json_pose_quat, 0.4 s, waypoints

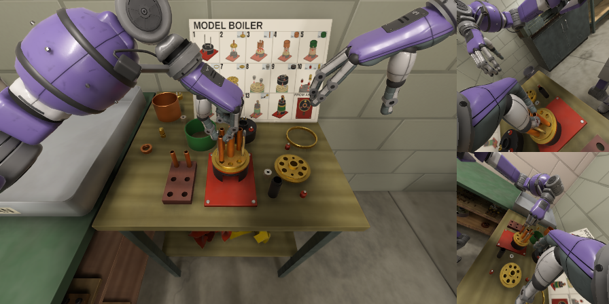R 472 -216 223, 0 0 -100, 26 96 0, 96, tips 15 -12 123, 21 106 124, 4 106 125, -13 107 122. L 468 14 149, 0 0 -100, 18 98 0, 2, tips 15 -34 124, 16 -57 125, 7 -45 64, -10 -43 56. Base. Head 0 48. Camera 186 0 412, 67 0 -74, 0 -100 0
{"right": {"position": [0.472, -0.216, 0.223], "rotation": [0.001, -0.133, -0.991, 0.000], "gripper": 0.096, "thumb": [0.015, -0.012, 0.123], "index": [0.021, 0.106, 0.124], "middle": [0.004, 0.106, 0.125], "ring": [-0.013, 0.107, 0.122]}, "left": {"position": [0.468, 0.014, 0.149], "rotation": [0.000, -0.089, -0.996, -0.001], "gripper": 0.002, "thumb": [0.015, -0.034, 0.124], "index": [0.016, -0.057, 0.125], "middle": [0.007, -0.045, 0.064], "ring": [-0.010, -0.043, 0.056]}, "base": [0.000, 0.000, 0.000], "head": [-0.001, 0.838]}

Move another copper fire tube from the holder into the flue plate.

{"left": {"position": [0.467, 0.014, 0.141], "rotation": [0.004, -0.089, -0.996, -0.001], "gripper": 0.000, "thumb": [0.016, -0.041, 0.122], "index": [0.017, -0.050, 0.123], "middle": [0.007, -0.045, 0.063]}}
